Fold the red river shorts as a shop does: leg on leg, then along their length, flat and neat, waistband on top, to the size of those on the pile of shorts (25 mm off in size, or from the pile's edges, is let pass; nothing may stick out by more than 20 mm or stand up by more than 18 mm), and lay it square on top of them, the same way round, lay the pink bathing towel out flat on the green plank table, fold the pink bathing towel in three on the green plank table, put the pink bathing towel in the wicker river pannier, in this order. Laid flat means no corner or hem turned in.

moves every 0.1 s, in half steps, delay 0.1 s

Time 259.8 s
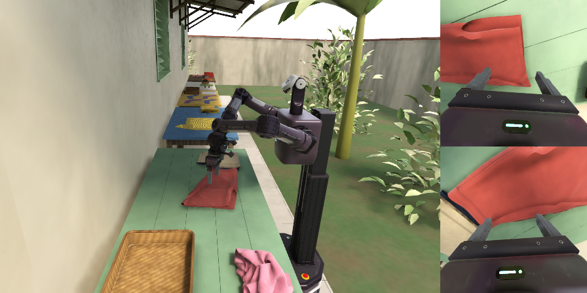C520 R503670640488599500457495410097e539577705 L497666577497600499470498405099e555578532

R506498477501482503500 L519498506501480496500
R503500484499488502500 L513498504501488498500e501496503
L507498504500494500500e500492506
L503498503500498500500
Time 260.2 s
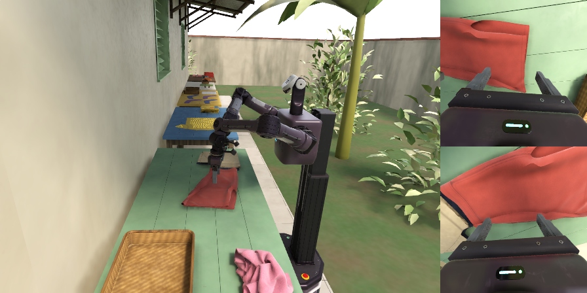C520 R504670635486599500470496405100e538576701 L500666578500600500486500401099e555578532

hold
hold
hold
hold
R504506495 L505498497500504500500
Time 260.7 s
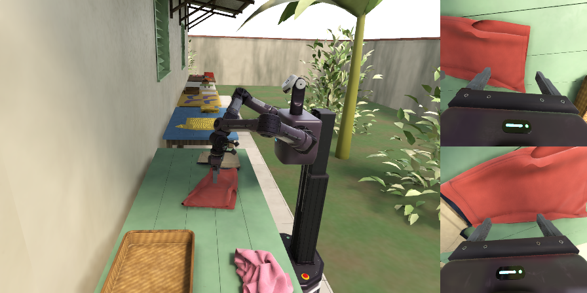C520 R504670634486599499471495405100e538576701 L500666578500600500487500401099e555577532

R502516488 L506500496500510500496
R499530479 L507500492500518500500
R499540472 L510500489500524500491
R497544470 L511500487500526500500
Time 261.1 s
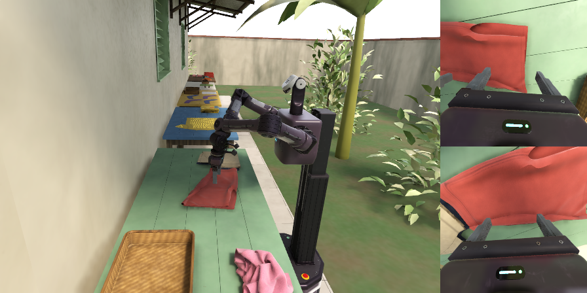C520 R504674632486599499471495405100e536579698 L501666577500600500479500402099e556577531

R497546470e485524455 L513502487500528500496
R497544472 L514502488500530500500
R495540475 L514500490500532500495
R495538482 L513500492500530500500
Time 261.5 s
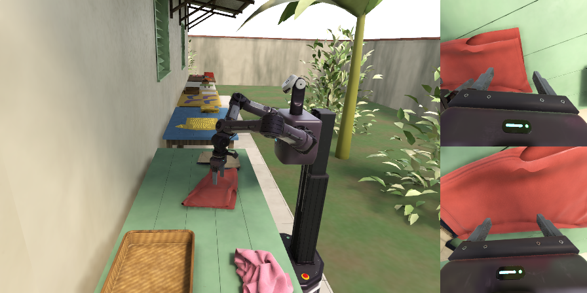C520 R502684625486599500471496405100e533584689 L503667574500600500459500409086e559577528

R494536487 L513500494500530500496
R492534491 L514502496500530500500e504494499
R494532494 L514502496500530500497e504492501
R492528498 L513500498500530500500
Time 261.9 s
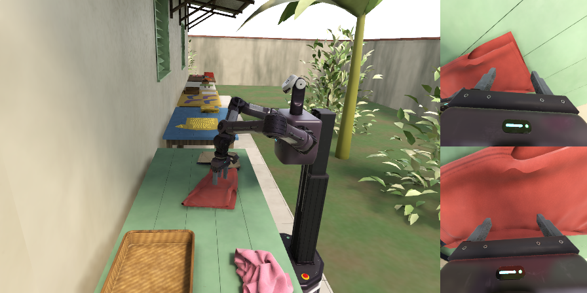C520 R501693621486599500471496405100e531589684 L506667572500600500438500421077e561576526

R492526498 L515502499500530500497
R490522497 L513502500500528500500
R492520499 L511502499500524500500
R494514500 L510500501500518500500
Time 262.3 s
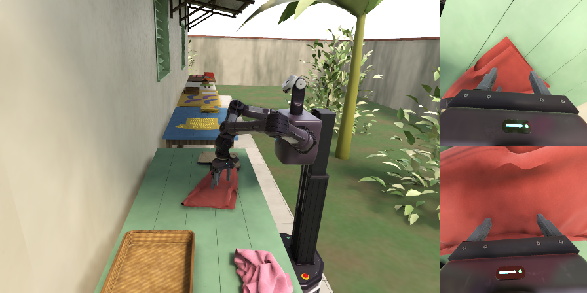C520 R498699620486599500471496405100e530594681 L508668571500600500422501438071e562575525

R497506501 L508500502500512500500
R501502503
hold
hold
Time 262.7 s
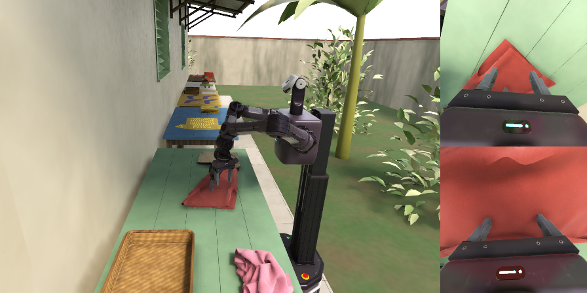C520 R497701620486599500471495405100e530595681 L510669571501600500416501446071e563575525

R502498501
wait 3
L503496505
hold
hold
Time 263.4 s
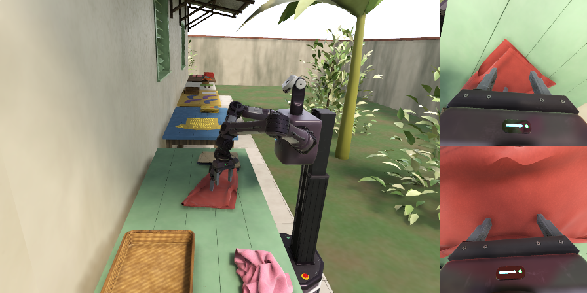C520 R497701619486599500471495405100e530595681 L510668571501600500416501446071e563575525

hold
R497498503 L502500501499504502497
R490498505 L504500501499508502500
R480500508499500502500 L506500502500512500500
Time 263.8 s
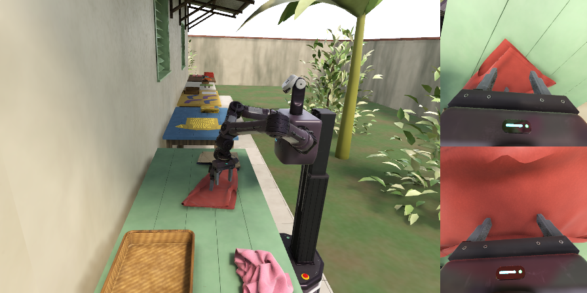C520 R496701620486599499471495405100e530595681 L510668571500600500415500448071e563575525

R473500510 L506500502500514500500
R468500513501500504500 L506500502500516500497
R465500512 L506500502498518499495
R465500512499500504500 L508500502498520499500
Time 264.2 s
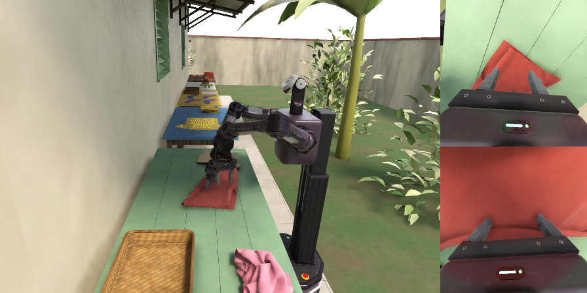C520 R490702622484599500471495405100e530596681 L510669571500600500409500458063e563575524

R466498514499500504500 L508500502500520500500e500494506
R466498514 L506500502500518500500e501494504
R465498512499500504500 L506500502500518500495
R465500512 L506502502500520500500
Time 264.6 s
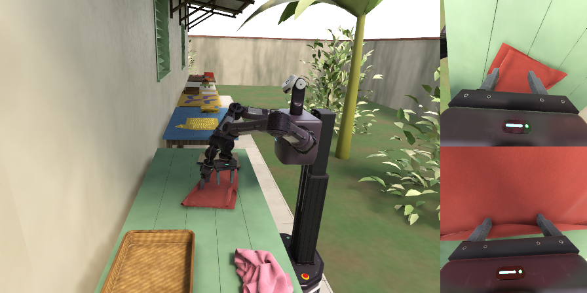C520 R482702624482598499471494405100e529597680 L511669571500600500404500472058e564574525

R466500514501500504500 L506502502500520500497
R464498514501500504500 L508502502500518500500
R462498515500500506500 L508502502500516500496
R462498515 L506502502500518500500
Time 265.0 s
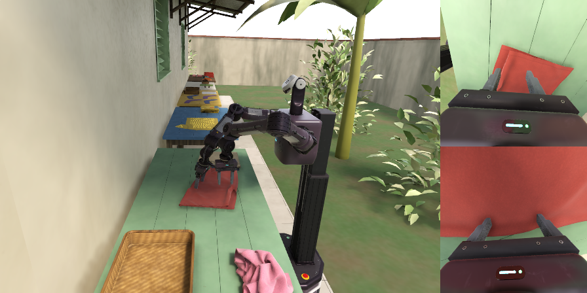C520 R473702626480598499471493405100e529598679 L513670572501600500401501486051e564574525

R462498515498500506500 L506500502499518502496
R464498514498500506500e497522495 L506500502499518502500
R468498513500500506500e497526495 L506500502500516500500
R475496513 L503500503500514500500
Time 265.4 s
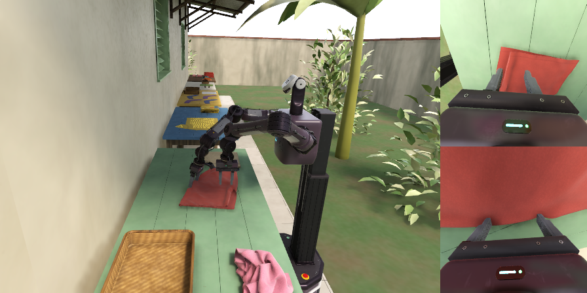C520 R464702629476597499471492405100e529601678 L513671572500600500400500500047e565573524

R478490510499500504500 L503500503500512500500
R479476508498500506500
R480464508500500506500 L502498501500504500500
R487460508500500506500 L502498501500504500500
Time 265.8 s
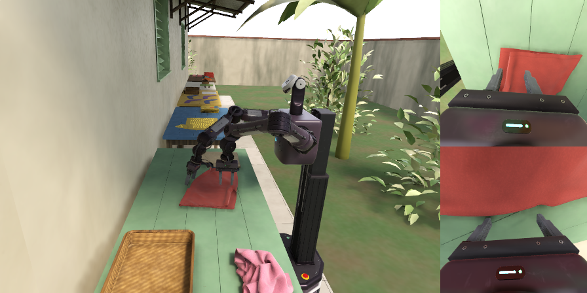C520 R459698631472596499472491405100e529602679 L513671572500600500400500507047e565573524

R491460508500500506500
R499464510499500502500 L503498503500502500500
R503468511501498498500
R509472511501498496500
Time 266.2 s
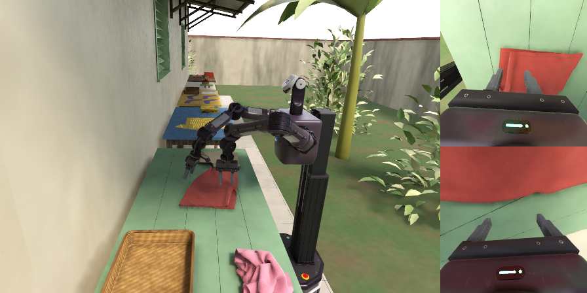C520 R457690632470595499472490405100e529597681 L513671572500600500400500510047e565573524

R511472510501498496500
R515472511
R519472513501498498500
R522474511499498496500
